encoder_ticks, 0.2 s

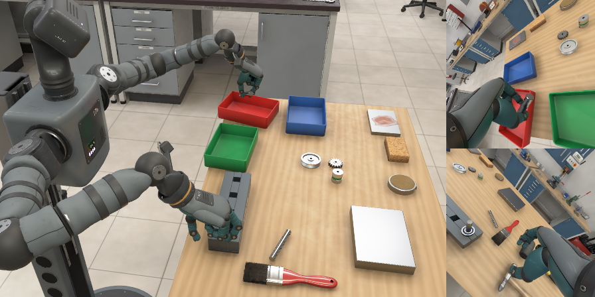R joints 109 69 -95 116 -99 68 -144, 455 -217 197, -1 1 -100, 97 24 -1, 48, tips 15 15 124, 24 78 125, 6 79 125, -10 40 66, -21 39 59. L joints 47 71 -22 89 55 -91 24, 450 474 162, -15 6 -99, -90 -42 11, 4, tips 15 -30 124, 16 -54 125, 6 -45 63, -10 -43 56, -22 -42 51. Torso joints 725. Camera 589 -852 881, -14 80 -58, 99 16 -1
3287,2834,970,3364,924,2818,408,48,15,15,124,24,78,125,6,79,125,-10,40,66,-21,39,59,2582,2854,1799,3058,2670,1010,2320,4,15,-30,124,16,-54,125,6,-45,63,-10,-43,56,-22,-42,51,725

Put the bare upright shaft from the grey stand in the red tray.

3287,2834,970,3364,925,2819,408,49,15,16,124,24,78,125,6,79,125,-10,40,65,-21,39,59,2610,2838,1734,2989,2527,1034,2270,0,17,-45,120,19,-37,118,6,-44,63,-10,-44,55,-21,-42,51,725
